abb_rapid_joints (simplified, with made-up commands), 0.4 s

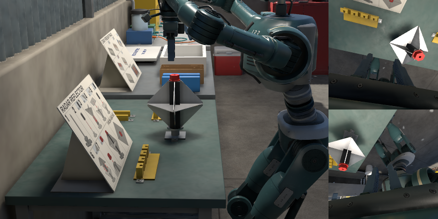R joints 133 61 -114 102 -34 102 89, 340 -243 353, -38 39 -84, -71 -71 -1, 22. L joints 115 34 -86 101 114 -104 -109, 408 121 342, 0 1 -100, 1 -100 -1, 50. Torso joints 386. Base. Camera 296 1805 664, 8 -95 -29, -100 -8 -2
T_ROB_R: MoveAbsJ [132.9,61.2,-114.2,101.6,-34.0,101.7,89.4], v10, fine, tool0;
T_ROB_R: g_MoveTo 22.0;
T_ROB_L: MoveAbsJ [114.7,34.0,-86.1,100.7,113.8,-103.6,-109.1], v10, fine, tool0;
T_ROB_L: g_MoveTo 50.3;
Set_torso [385.8];
Set_base [0.0,0.0,0.0];

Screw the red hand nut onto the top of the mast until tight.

Stop;
